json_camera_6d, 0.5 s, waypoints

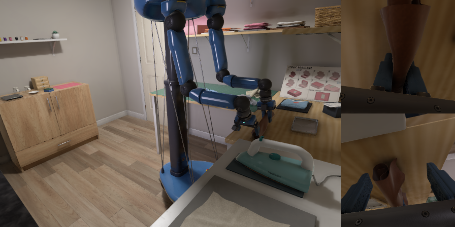R 428 93 1114, 39 63 67, -76 -19 62, 93. L 603 41 1257, 18 95 25, 73 4 -68, 21. Base. Camera 1380, -6 -93 -36
{"right": {"position": [0.428, 0.093, 1.114], "rotation": [-0.517, 0.756, -0.401, -0.760, -0.191, 0.621], "gripper": 0.093}, "left": {"position": [0.603, 0.041, 1.257], "rotation": [0.658, -0.305, 0.688, 0.730, 0.037, -0.682], "gripper": 0.021}, "base": [0.000, 0.000, 0.000]}

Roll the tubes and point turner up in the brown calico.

{"right": {"position": [0.428, 0.093, 1.113], "rotation": [-0.517, 0.756, -0.401, -0.761, -0.191, 0.621], "gripper": 0.093}, "left": {"position": [0.604, 0.036, 1.252], "rotation": [0.657, -0.267, 0.706, 0.696, -0.145, -0.703], "gripper": 0.019}, "base": [0.000, 0.000, 0.000]}
